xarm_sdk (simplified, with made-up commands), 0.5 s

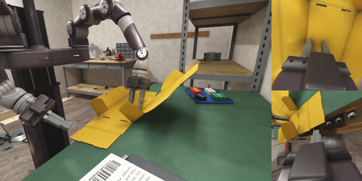R 398 -235 878, 71 38 -59, 5 -87 -50, 0. L 532 14 879, 1 -36 -93, -100 -3 0, 35. Base. Camera 796 -506 1126, -43 85 -29, 90 44 -2
right.set_servo_cartesian([397.7, -234.6, 878.5, -139.8, -39.7, -24.8])
right.set_gripper_position(0)
left.set_servo_cartesian([531.8, 14.3, 878.8, 180.0, -20.9, -88.5])
left.set_gripper_position(318)
base.move(0.0, 0.0, 0.0)

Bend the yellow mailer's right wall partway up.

right.set_servo_cartesian([432.8, -237.7, 856.5, -140.7, -37.3, -23.3])
left.set_servo_cartesian([530.9, 13.9, 869.1, 179.6, -21.1, -88.0])
left.set_gripper_position(326)
